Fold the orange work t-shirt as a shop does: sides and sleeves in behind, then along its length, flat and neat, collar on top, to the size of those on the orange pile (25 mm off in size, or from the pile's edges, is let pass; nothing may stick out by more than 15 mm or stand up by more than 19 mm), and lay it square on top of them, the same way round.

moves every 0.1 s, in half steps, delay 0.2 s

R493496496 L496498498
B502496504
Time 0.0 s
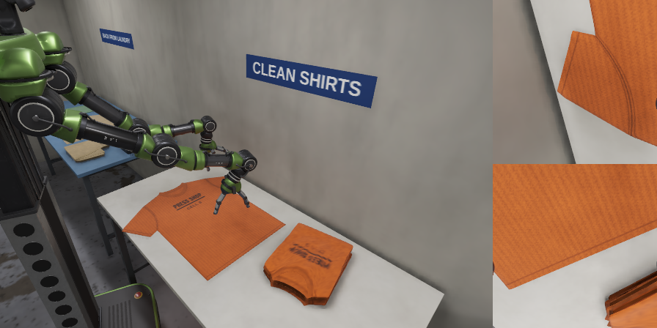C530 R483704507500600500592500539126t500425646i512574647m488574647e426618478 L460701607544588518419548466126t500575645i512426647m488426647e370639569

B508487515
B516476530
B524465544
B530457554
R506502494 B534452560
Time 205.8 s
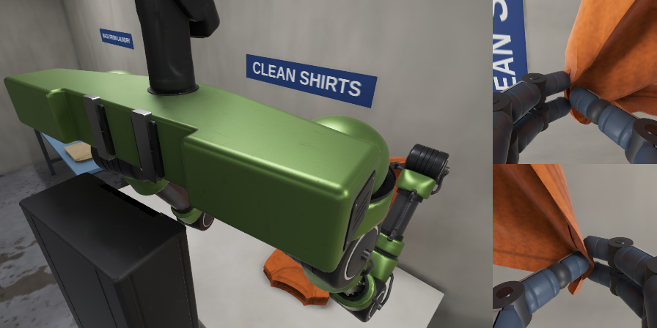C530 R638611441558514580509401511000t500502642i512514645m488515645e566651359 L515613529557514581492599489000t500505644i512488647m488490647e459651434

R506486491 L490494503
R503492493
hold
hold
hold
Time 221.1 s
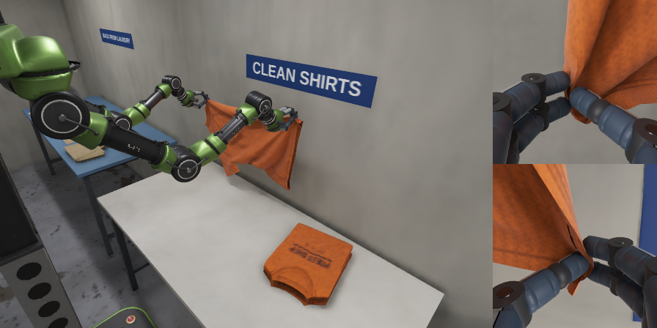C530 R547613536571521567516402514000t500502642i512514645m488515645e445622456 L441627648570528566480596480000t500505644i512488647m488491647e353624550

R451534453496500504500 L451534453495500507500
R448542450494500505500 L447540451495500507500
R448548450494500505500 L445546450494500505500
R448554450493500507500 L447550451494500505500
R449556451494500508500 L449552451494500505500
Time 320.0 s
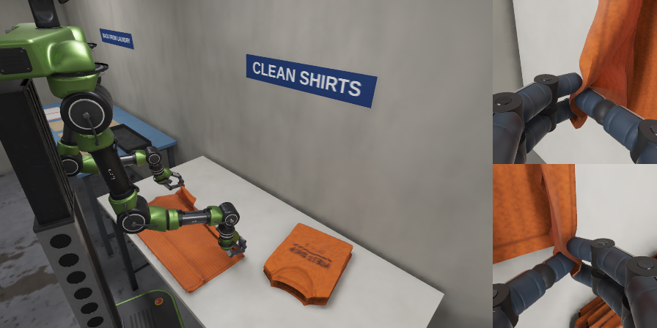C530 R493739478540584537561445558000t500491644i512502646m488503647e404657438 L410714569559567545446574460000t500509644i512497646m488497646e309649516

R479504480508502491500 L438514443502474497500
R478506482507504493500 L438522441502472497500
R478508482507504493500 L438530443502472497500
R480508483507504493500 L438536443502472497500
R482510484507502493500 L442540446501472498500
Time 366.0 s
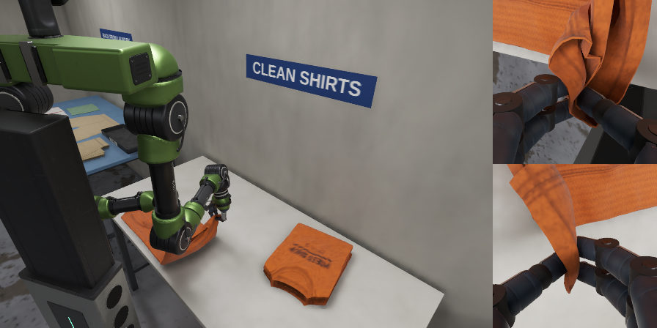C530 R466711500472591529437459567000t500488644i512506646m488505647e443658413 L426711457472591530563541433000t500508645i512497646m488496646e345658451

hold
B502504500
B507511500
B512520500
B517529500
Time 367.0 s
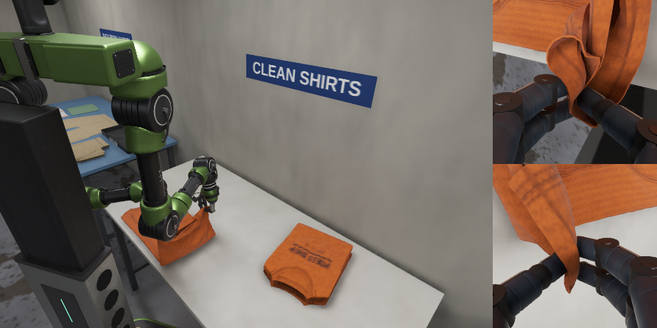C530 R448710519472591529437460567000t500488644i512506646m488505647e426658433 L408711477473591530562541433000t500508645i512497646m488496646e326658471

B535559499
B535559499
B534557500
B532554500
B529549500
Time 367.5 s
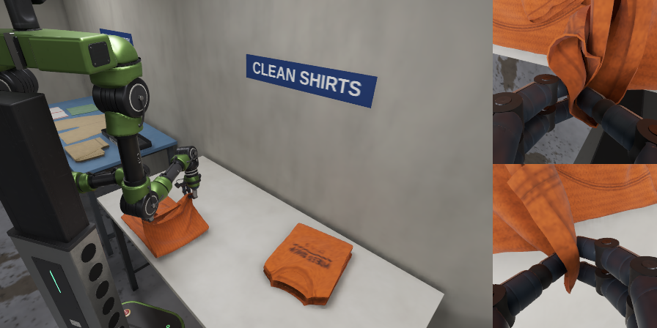C530 R424711546472591529438460567000t500488644i512506646m488505647e401658459 L384711504473591530562540433000t500508645i512497646m488496646e303658497

B526543499
B522536500
B517528500
B511519500
B505509500
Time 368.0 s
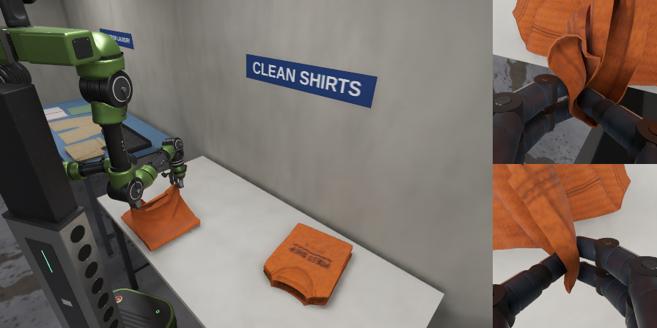C530 R406711565472592529438460567000t500488644i512506646m488505647e384658478 L367711523473592530562540433000t500508645i512497646m488496646e285658516

hold
hold
hold
hold
hold
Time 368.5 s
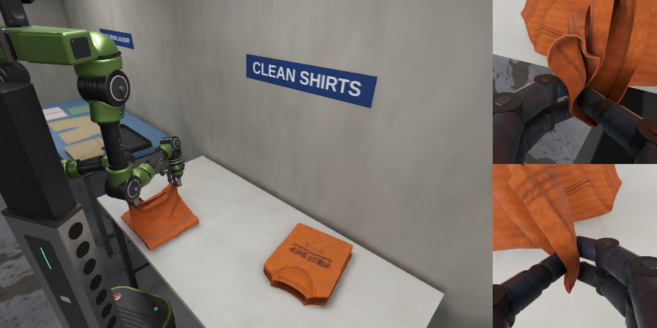C530 R405711566472591530438459567000t500488644i512506646m488505647e382658480 L366710523473591530562541433000t500508645i512497646m488496646e284658518

hold
hold
hold
hold
hold
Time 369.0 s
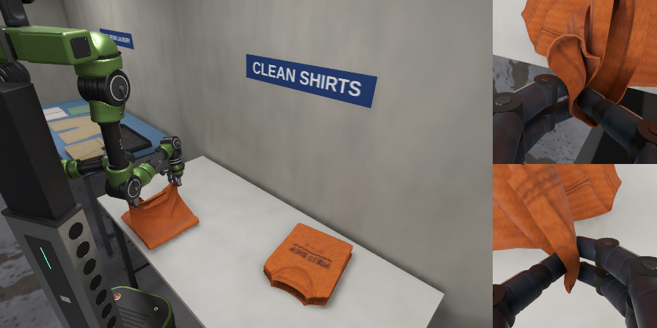C530 R405711566472591529438460567000t500488644i512506646m488505647e382658480 L365711524473591530562540433000t500508645i512497646m488496646e284658518

hold
hold
R494502501 L496504501
R493508504 L493508504
R486518509 L487518507
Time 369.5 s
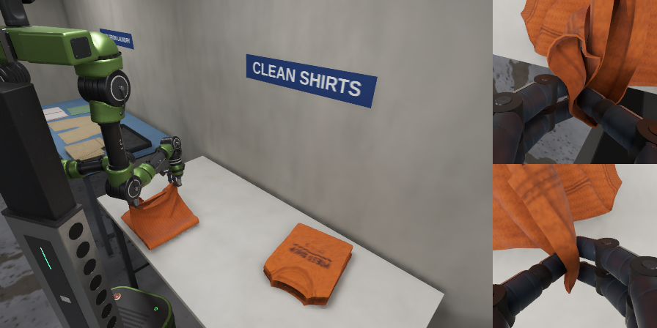C530 R405711566472591529438460567000t500488644i512506646m488505647e382658480 L366711524473591530562540433000t500508645i512497646m488496646e284658518

R480526513500500498500 L480528511500500498500
R473538518 L475540516498500499500
R469546524497500497500 L470548521498500499500
R467552524 L469552524497498497500
R465554527497500497500 L467556524
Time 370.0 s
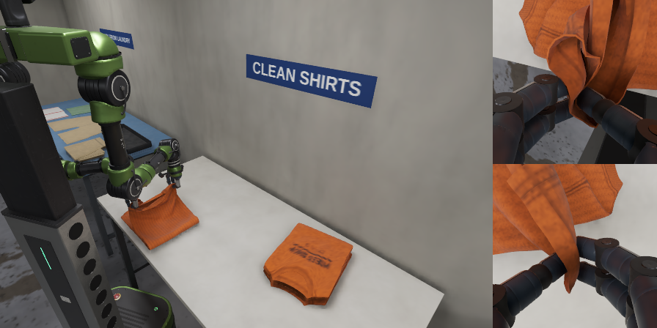C530 R401717569473592529437461567000t500488644i512506646m488505647e383658482 L362717527473592529563540433000t500508645i512497646m488496646e280658518

R467556526 L467558524497500497500
R467556526497500497500 L470558523497500497500
R469558526497500497500 L470558523495500495500
R469558524497500495500 L472558521
R472560523497500497500 L472560521497500497500
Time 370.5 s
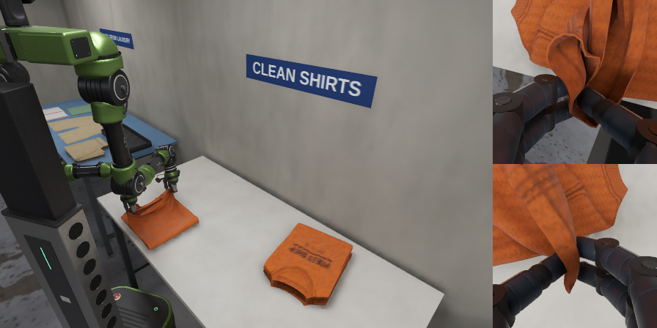C530 R395728575475593526436464568000t500488644i512506646m488505647e385658488 L356729532475593526564537432000t500508645i512497646m488496646e274658517

R474560520 L473560518
R479556517 L479556515
R484548512 L484550512
R489536507 L490538509
R493524504 L493526506
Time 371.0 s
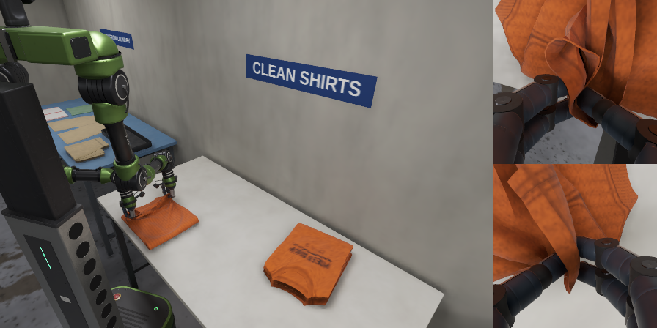C530 R390741579477594525436466569000t500488644i512506646m488505647e385657495 L352740536476594525564535432000t500508645i512497646m488496646e273658517

R494514501
L496506499
L498502499500500498500
hold
R500498498
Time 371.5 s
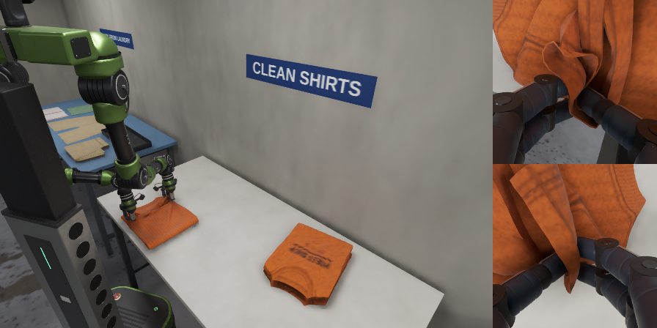C530 R389744580476594525436465568000t500488644i512506646m488505647e385657497 L351744537476594525564535432000t500508645i512497646m488496646e273658517

hold
Rt500520489i500483491m500483490 Lt500478487i500516491m500516491
R498500500t500506497i500499497m500499497 L496498501t500495495i500499497m500500497
R495500503t500488501i500517500m500517500 L493498504t500514500i500481501m500482501
R493498504t500482502i500522500m500521500 L492500508t500522501i500478501m500478501
R491498506t500479503i500523501m500524501 L488500511t500523502i500475501m500476501
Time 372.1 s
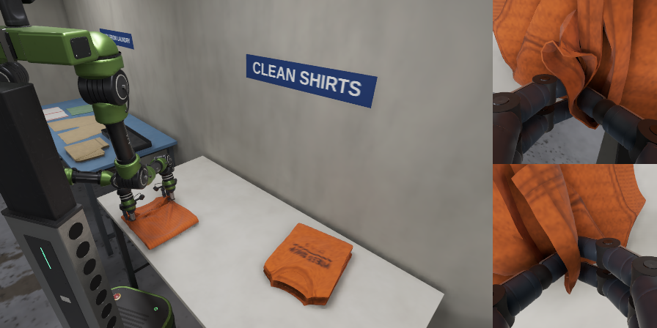C530 R389744580476594525436466569005t500487643i512510646m488509646e385657497 L350744537477594525565534432000t500510643i512492645m488492645e272658516

R490498509502500501500t500489501i500512500m500513500 L487500513502500501500t500512501i500487500m500487500
R486500511503500503500t500497500i500504500m500505500 L483500516505500503500i500494500m500494500
R481500515505500503500 L480500519505500505500
R477498518505500503500 L477500524505500505500
R474498520505500505500 L472498529505500505500
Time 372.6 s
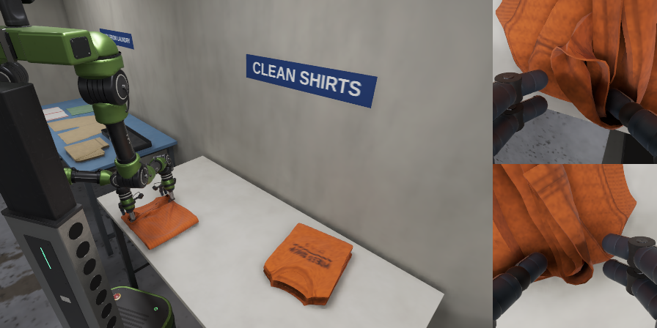C530 R387744583475593526436464568043t500470645i512529646m488530646e385657498 L348744540476593526564536432042t500530645i512471646m488471646e271658516

R472498523 L471498533505500505500t500499500
R470498523505500505500 L469498536505500505500
R471498525505500505500 L469498536505500505500
R470498523505498505500 L469498536505500505500
R470498523 L469500534
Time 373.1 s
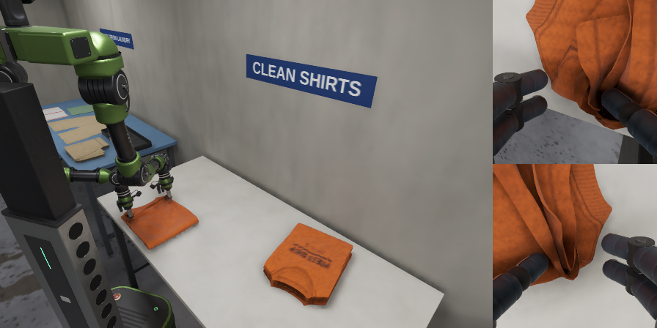C530 R381744587473592529437460567043t500470645i512529646m488529646e385657501 L342744547473592529563540433042t500530645i512471646m488471646e270657515

R470498523 L469500536
R470500523 L469500534
R470500521 L470500531
R474500520 L474500529
R477498518 L479500525
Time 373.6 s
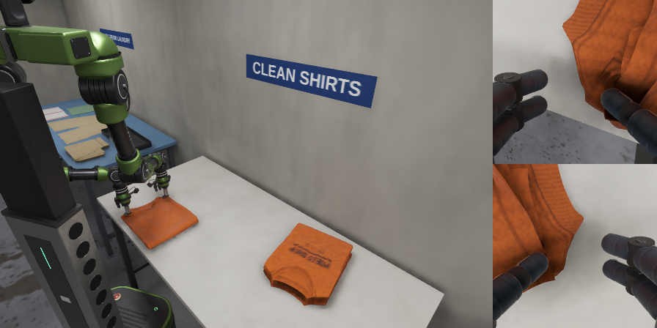C530 R375744592471591531438458566043t500470645i512529646m488529646e384656506 L336744555471591530563542434042t500530645i512471646m488471646e268657513

R480494513 L484494520
R486486509 L489486515
R493474504 L494476508t500501500
R501464498500500498500 L500464498500500498500
R508456490497500497500 L506456490497500497500
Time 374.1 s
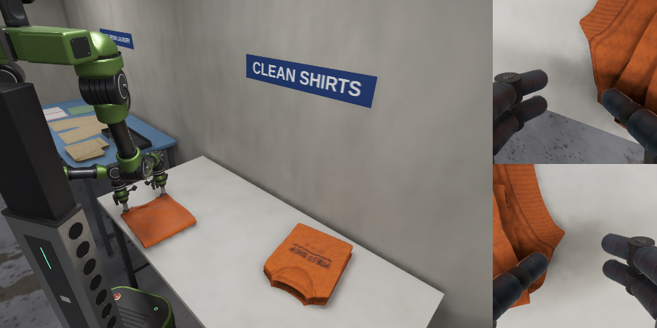C530 R372742596471591531438458566042t500470645i512529646m488529646e383655509 L333742559471591530562542434042t500530645i512471646m488471646e267657511

R513452485495500495500 L512452483495500495500
R516454480492500494500 L516454480492500494500t500499500
R516462480492500494500 L518462479
R513472485 L513472485495500495500
L508484490
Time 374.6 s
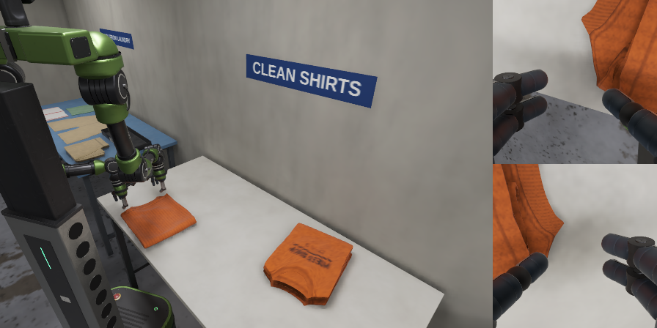C530 R374733593474593527436462567042t500470645i512529646m488529646e383656505 L335733556475593527564537433042t500530645i512471646m488471646e265657510

hold
hold
hold
R504498499495502495500t500496500i500504500m500504500 L501500498497502497500t500505500i500496500m500496500
R506498501490502490500 L501500498492502492500
R511500502482504484500t500496500 L501500498484504485500t500504500
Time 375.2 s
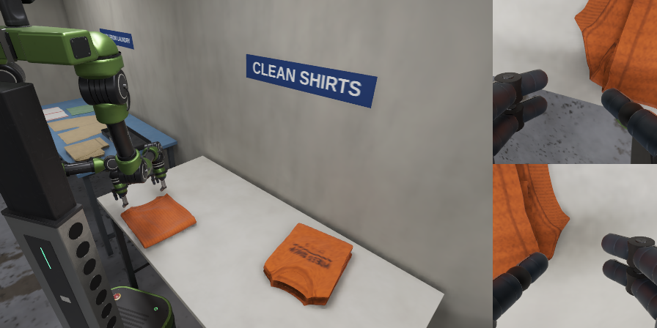C530 R375732592475593526436464568043t500470645i512529646m488530646e383656505 L336732555476593526564536432042t500530645i512471646m488471646e265657510

R513500503477506479500 L501500498477504479500
R515500505474506475500 L503500497472506476500
R516500507474506475500 L503500497471506474500
R513500505477504479500 L503500497476506477500
R511498504479504482500 L503500497481504482500
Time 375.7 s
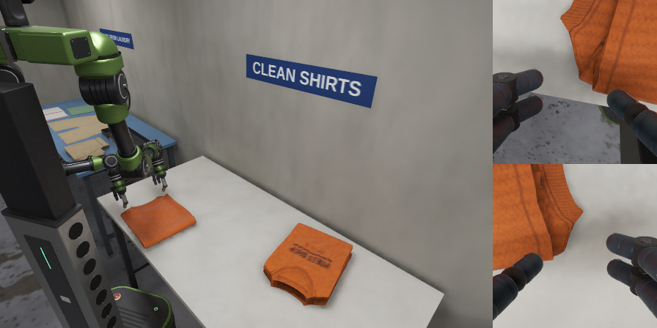C530 R378732592488598514435482574050t500466645i512533646m488533646e381653516 L337732555488598513565518426050t500535645i512467646m488467646e266656507

hold
hold
L500500498498500499500
L500500498
hold
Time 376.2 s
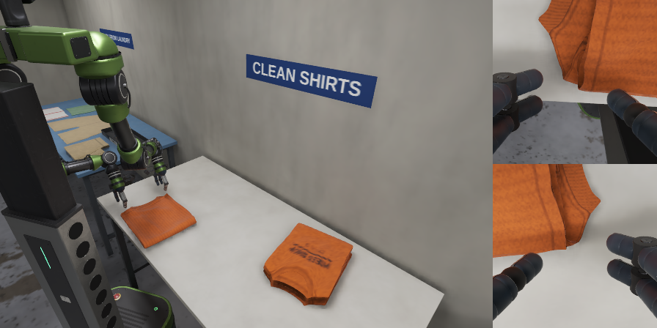C530 R380732593497600503435496576050t500465645i512533646m488533646e380650523 L338732554498600503565504424050t500535645i512467646m488467646e267656507

hold
R500504498 L500504498
R500516498e500518502 L500516498e500518502
R500534498e500536502 L500534498e500536502
R500548498e500550500 L501548498e500552502
R500548498e500552500 L501548498e500552502
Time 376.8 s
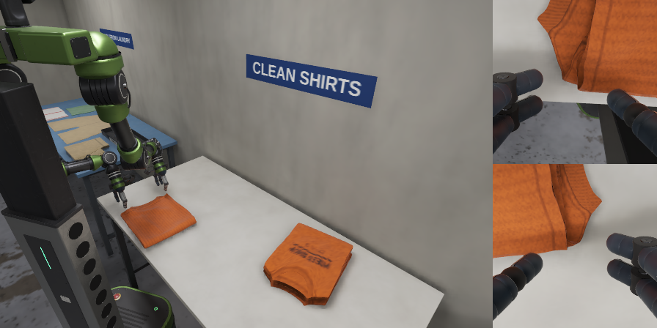C530 R380734593498600503435496576050t500465645i512533646m488533646e380652523 L338734554498600503565503424050t500535645i512467646m488467646e268659507

R500538498e500542500 L501538498e500542502
hold
L500508498
hold
R501500498
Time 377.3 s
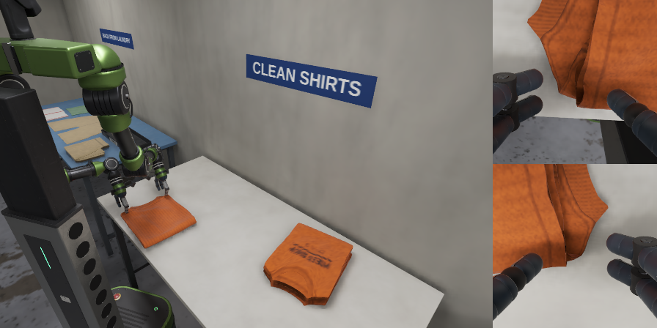C530 R380741593497600503435496576050t500465645i512533646m488533646e380660523 L338741554498600503565503424050t500535645i512467646m488467646e267666507

hold
hold
R500502498498500499500 L500502500500500498500
R500504498497500497500 L500506498497500497500
R498510499494500493500 L500512498495500495500
R498516499492500492500 L498516499492500494500
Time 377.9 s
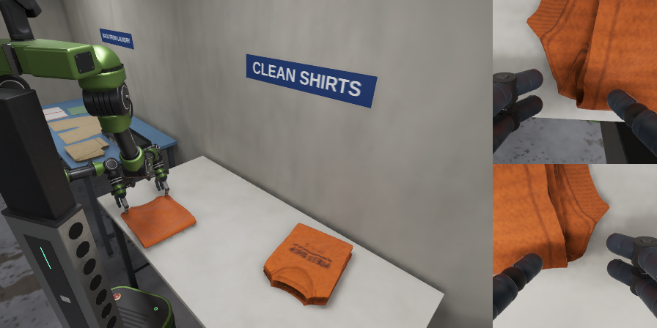C530 R380742593498600502435497576050t500465645i512533646m488533646e380659523 L338742554498600503565503424050t500535645i512467646m488467646e268666507

R498522500490500492500 L498522500490500492500
R500526500490500492500 L498524500490500492500
R500528500492500494500 L500528500492500494500
R500528498494500493500 L500530498492500494500
R500524498 L500526498
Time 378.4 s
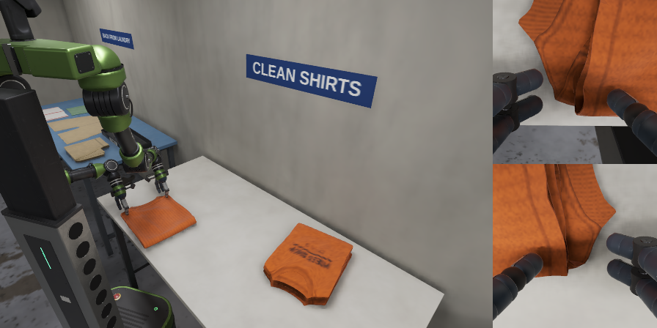C530 R380746593503600496435505576050t500465645i512533646m488533646e378656531 L338746554503600497565495424050t500535645i512467646m488467646e270666508

R499520496497500497500 L500520498
L500512498
hold
L500508498
Ri500501501 Lt500501501
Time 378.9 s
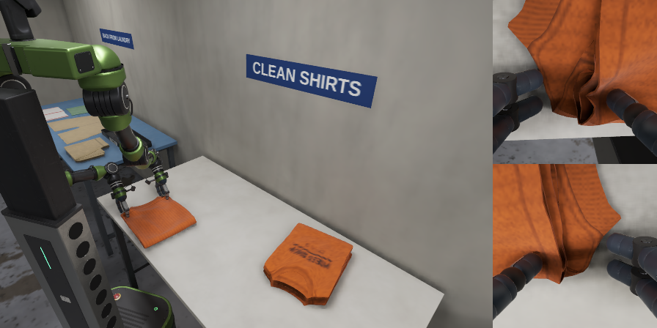C530 R380749593506600494436509576051t500465645i512533646m488533646e377652536 L338749554506600493565491424050t500534645i512467646m488467646e271666509

Lm500499501
Rt500501501i500502501m500501501 Li500499501
Rt500505500i500496500m500496500 Lt500496501i500504501m500504501
R504508493i500495500 L503508495
R506508490t500505500m500495500 L504510493t500495500i500505500m500505500
R508508490t500499500i500496500m500495500 L504510491t500495500i500505500m500505500
R506508488t500499500i500496500m500495500 L504510491t500495500i500506500m500505500
R506508488i500496500m500496500 L504510491t500495500i500505500m500505500
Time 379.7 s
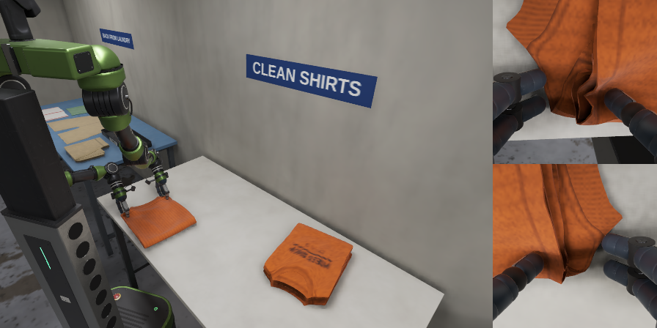C530 R380749593507600493436509576044t500467645i512528646m488529646e377653536 L338749554506600493564491424043t500531645i512471647m488471647e271667509

R507508488i500496500m500496500 L504510493i500505500m500505500
R507508488i500496500m500496500 L504510491t500496501i500505500m500505500
R507508488i500496500m500496500 L504508491t500496501i500505500m500505500
R507506488i500496500m500496500 L504508491t500496501i500506500m500505500
R507506488i500496500m500496500 L504510491t500496501i500506500m500505500
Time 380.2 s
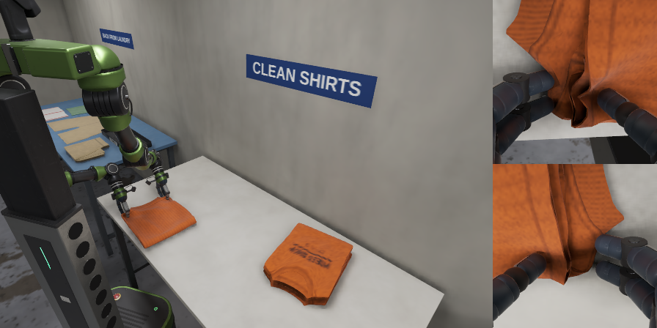C530 R381750592507600493436509576037t500469644i512523646m488523646e377654534 L339749552506600493564490424031t500525645i512477647m488478647e271667509

R507508488i500496500m500496500 L504510491t500496501i500506500m500506500
R507508488i500496500m500496500 L504510491t500502501i500506500m500506500
R507508488i500496500m500496500 L504510491i500507499m500506499
R507508488i500496500m500496500 L506512490i500508499m500506499
R509508488i500495500m500496500 L506510490i500508499m500506500
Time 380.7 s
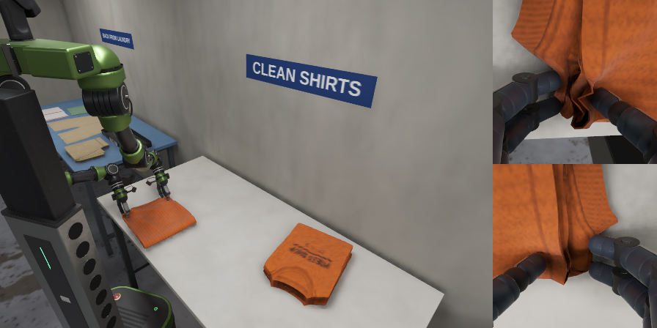C530 R382750590507600493436509576032t500469644i512518646m488517646e378655532 L340749551506600493564491424020t500521645i512483648m488484647e270667509

R507508488i500495500m500495500 L506510490t500503501i500507499m500505500
Ri500495500m500495500 Li500508499m500506500
Ri500495500m500495500 Li500508499m500507500
Ri500495500m500495500 Li500508499
R504508493i500495500m500494500 Li500503499m500507499
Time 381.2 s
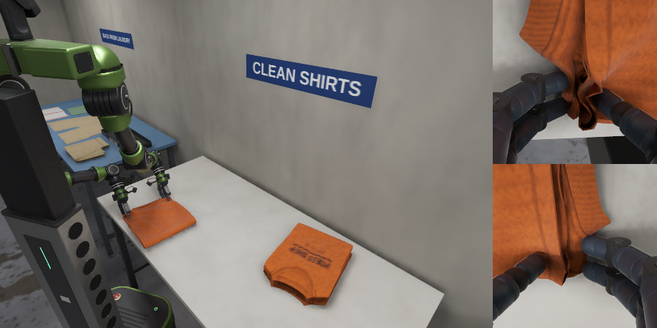C530 R383750590507600493436509576027t500468644i512513647m488512647e378656531 L341749551506600493564491424017t500523645i512488648m488490647e270667509

Ri500494499m500494499 Lm500508499
Ri500494500m500493499 Lt500491497i500511495m500510495
Ri500495500m500493499 Lt500481493i500520491m500516491
Ri500495500m500494499 Lt500473488i500525487m500521487
R503508493t500500501i500499499m500498499 Lt500476490i500522489
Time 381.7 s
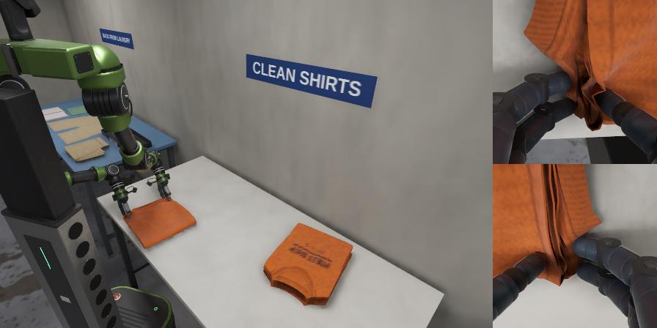C530 R383750589507600493436509576021t500468644i512506647m488506647e378656531 L341749550506600493564491424012t500523644i512491647m488496647e270667509

Rt500511499i500492496m500491496 Lm500517490
Rt500521495i500485492m500484492 L499508494
Rt500527491i500481489m500480488
Rt500524491i500483490m500483490
Rm500486492
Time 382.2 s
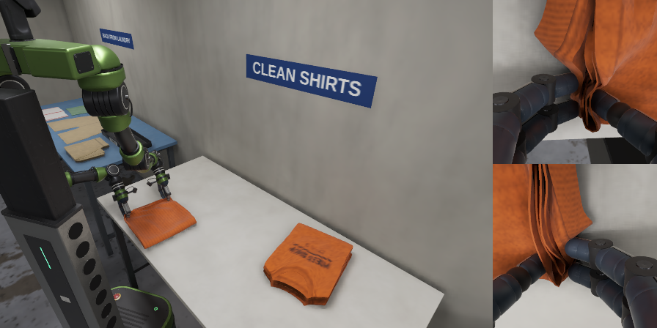C530 R384750589507600493436510576005t500475643i512498644m488497644e379656530 L341749550506600494565491424004t500518642i512495646m488498645e270667509

Ri500484492
hold
Li500519490
Rt500521493
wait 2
Rm500485492
R501506496t500521492i500484490
R501498496e502492500 L497500497e500492502
R501482496t500522492e502476500 L497484497e500476502
R501462498e501460498 L499464496e500458500
R501444498e503452495 L499444496e500448500
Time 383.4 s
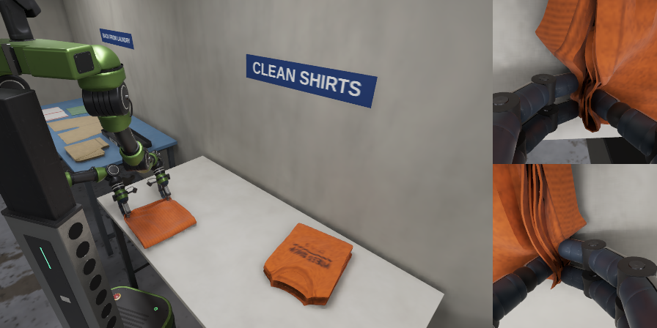C530 R383749589506600493436509576001t500477643i512496644m488495644e379655530 L341749550506600494565491424004t500518642i512495646m488498645e270665509

R501434498e503448493 L499436496500500500500e498444499
R499436496e501446498 L499438496e500444500
R499452496e500440508 L500452498e503444503
R500472498e498454511 Le505462505
hold
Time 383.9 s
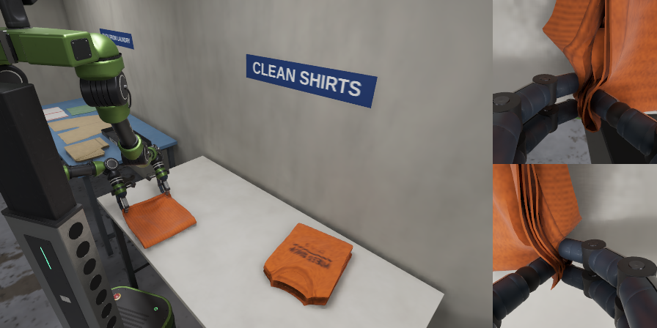C530 R384738589506600494436509576000t500479643i512496644m488495644e379645529 L341738550506600494565491424003t500518642i512496645m488498645e270655509

hold
hold
hold
hold
hold
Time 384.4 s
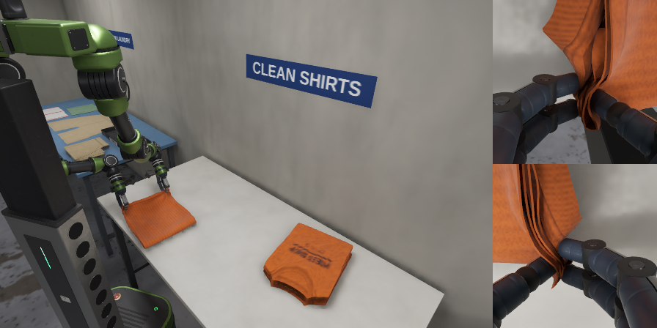C530 R384736589506600494436509576000t500479643i512496644m488495644e379642530 L341736550506600493565491424003t500518642i512496645m488498645e270652509

hold
R501498498 L501498498
R501496498502500501500 L501496498502500501500
R503492495503500503500 L503492495505500503500
R503490493505500505500 L503490493507500504500
R506486490508500508500 L504484491508500506500
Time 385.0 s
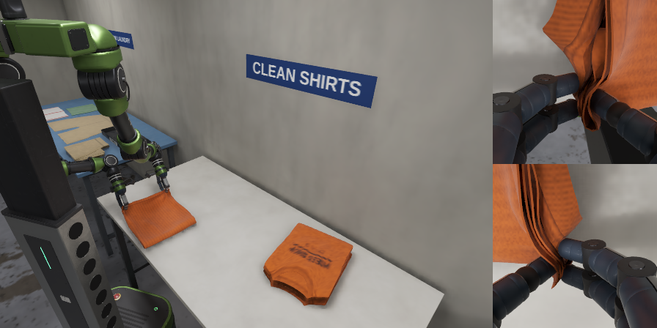C530 R384736589506600494436508576000t500479643i512496644m488495644e379642529 L341736550505600494565492424003t500518642i512496645m488498645e270652509

R506480490510500510500 L506480490510500508500
R508476490513500511500 L508476490513500511500
R510470490515500513500 L508472490515502513500
R511466487518502514500 L509466488518502516500
R515460484521502518500 L511460487521502518500
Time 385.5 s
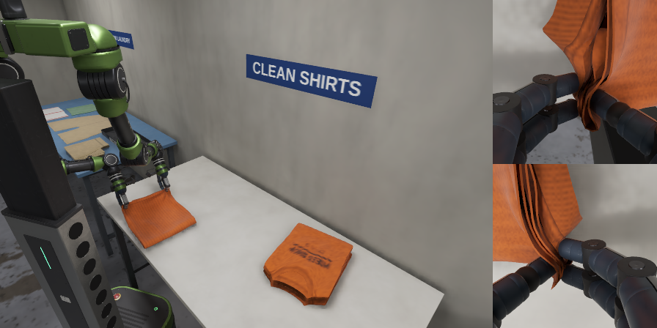C530 R385732588499600501435499576000t500479643i512496644m488495644e381647519 L342732549500600501565501424003t500518642i512496645m488498645e267652509

R514454482523502519500 L513454487523502519500
R516450482525502521500 L515450486525502519500
R516444480528502522500t500520492 L515444484525502521500
R518440479528502522500 L515440484528502522500m500518490
R520438481530504522500 L513438487528504522500
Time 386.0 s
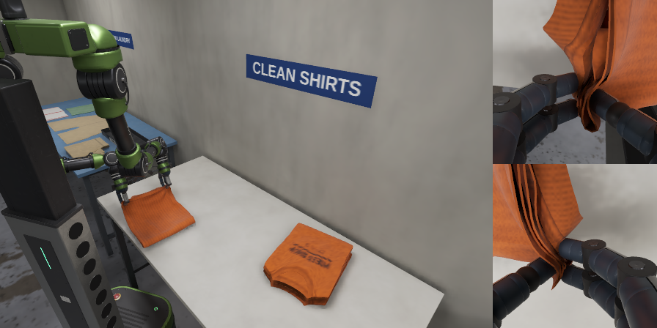C530 R387724585487598516438480576000t500479643i512496644m488495644e384651503 L344724547487598516562521424003t500518642i512496646m488498645e266652511

R520436481530504522500 L513436487528504522500
R522432481530506522500 L514432489528506524500i500519490
R524428480530508522500 L514428491530508524500
R528426477530510522500 L515426494530510524500
R530424479530512522500 L514424499530512522500
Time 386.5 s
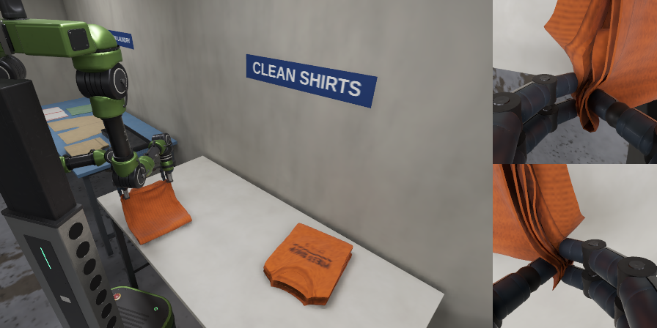C530 R391711582473589536445455571000t500480642i512496645m488495644e385653488 L347711545473589535555545429003t500517642i512496646m488498645e270652516

R530424479530516522500 L513422505529514520500i500520489
R530424481529518520500 L512424507529516520500
R527426484529518518500 L507426515529518518500
R526428488528518514500 L504430518526520516500
R522432491526520515500 L500434527526522515500
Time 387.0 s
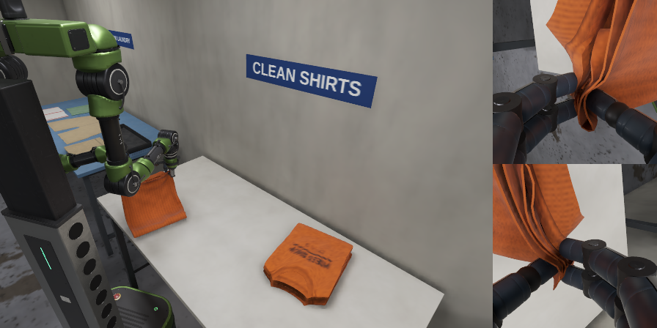C530 R397696579465575556460434564000t500480642i512497645m488494644e381652477 L350696546465575556540566436003t500517642i512496646m488498646e277653518

R519436492525524513500 L496436534525524513500
R515438494525528511500 L493438541525526513500
R513440495525530509500 L490440547523528511500
R512442497523530509500 L488442554523530509500
R512444499522532507500 L487444558522532507500
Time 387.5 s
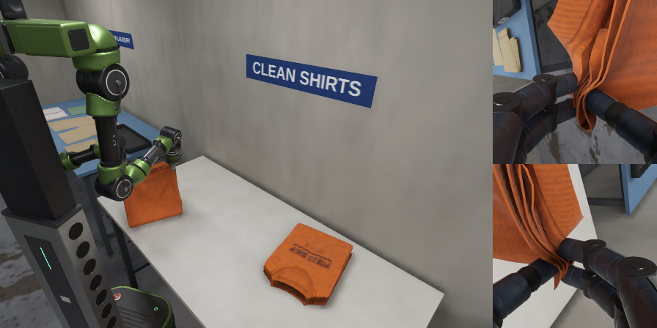C530 R402682577469561573476420556000t500480642i512497645m488494644e376651470 L350682553470561573524579444002t500516642i512496646m488498646e278653518

R511446502522532505500t500519492 L490446562522532505500
R509448502520534506500 L491448566522532505500
R505450503519532504500 L493450567519532504500
R503450505517532502500 L493452569517532504500
R502452510516532500500 L496454571517532502500m500519489
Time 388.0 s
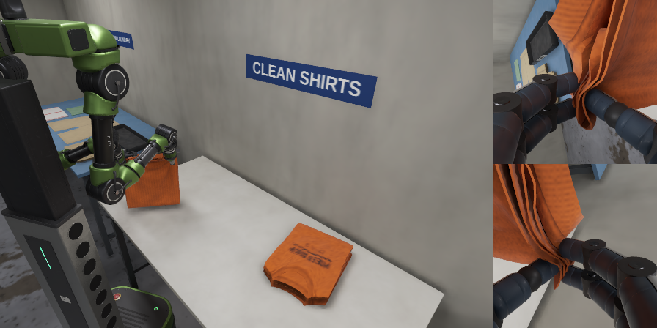C530 R405671578485548587492412547000t500481642i512497645m488494644e373649463 L349671566485548586509588453002t500516642i512496646m488498646e273653517

R503454512515532501500 L497454575516532500500
R502458516515532501500 L497458577515532501500
R498460517514530499500 L498460579514532499500
R496464519512528499500 L499464576512530499500
R494466520510526500500 L498466572510528500500
